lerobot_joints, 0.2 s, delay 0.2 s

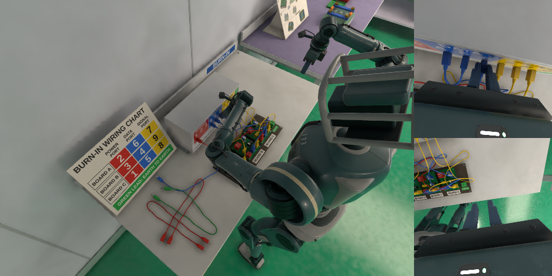R joints 114 79 -92 114 102 -104 21, 375 -368 340, 9 2 -100, 28 -96 1, 22. L joints 63 0 -76 72 32 -89 79, 552 -42 105, 47 10 -88, 21 -98 0, 13. Torso joints 461. Base. Camera 10 550 1055, 42 -38 -82, -66 -75 1
{"right_j1.pos": 114.2, "right_j2.pos": 78.9, "right_j3.pos": -91.6, "right_j4.pos": 114.4, "right_j5.pos": 101.6, "right_j6.pos": -103.5, "right_j7.pos": 20.8, "right_grip.pos": 20, "left_j1.pos": 62.7, "left_j2.pos": -0.3, "left_j3.pos": -76.1, "left_j4.pos": 72.0, "left_j5.pos": 31.6, "left_j6.pos": -88.7, "left_j7.pos": 79.4, "left_grip.pos": 12, "t1.pos": 461.1, "forward.pos": 0.0, "left.pos": 0.0, "turn_left.pos": 0.0}

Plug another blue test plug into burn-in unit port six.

{"right_j1.pos": 114.1, "right_j2.pos": 78.6, "right_j3.pos": -91.8, "right_j4.pos": 113.9, "right_j5.pos": 101.5, "right_j6.pos": -103.4, "right_j7.pos": 20.6, "right_grip.pos": 20, "left_j1.pos": 62.9, "left_j2.pos": -0.5, "left_j3.pos": -76.0, "left_j4.pos": 70.1, "left_j5.pos": 31.1, "left_j6.pos": -86.9, "left_j7.pos": 78.3, "left_grip.pos": 0, "t1.pos": 461.0, "forward.pos": 0.2, "left.pos": 0.0, "turn_left.pos": 0.0}
